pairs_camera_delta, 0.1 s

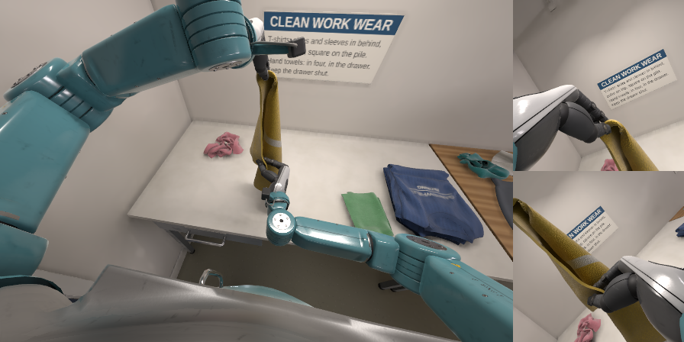R 19 -32 549, -61 -55 56, 79 -47 39, 0, tips 15 36 125, 21 47 125, 4 49 126. L 16 -229 388, 27 15 95, 7 98 -17, 0, tips 18 -35 125, 22 -50 126, 5 -46 125. Base. Head 10 50. Camera 1532, 0 -64 -77

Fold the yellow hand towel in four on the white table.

R: position x=+0 y=+0 z=+0 thumb thumb_x=+5 thumb_y=+38 thumb_z=-20 index index_x=-3 index_y=-23 index_z=-12 middle middle_x=+0 middle_y=-14 middle_z=-8 | L: position x=+0 y=+0 z=+0 rotation rx=+0.0 ry=+0.0 rz=-0.1 thumb thumb_x=+3 thumb_y=-37 thumb_z=-19 index index_x=-4 index_y=+27 index_z=-14 middle middle_x=+0 middle_y=+12 middle_z=-7
